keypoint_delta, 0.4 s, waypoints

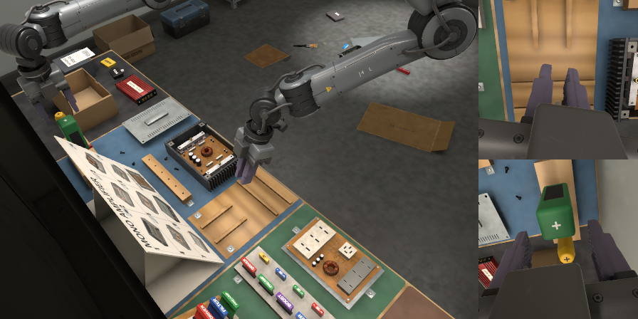R -510 620 739, 0 100 0, -78 0 -63, 64. L -36 735 595, -29 94 -17, -51 0 86, 17. Base. Camera 868, -5 75 66, 100 7 0

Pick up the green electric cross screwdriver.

R501589502 L500500500500500500500500500
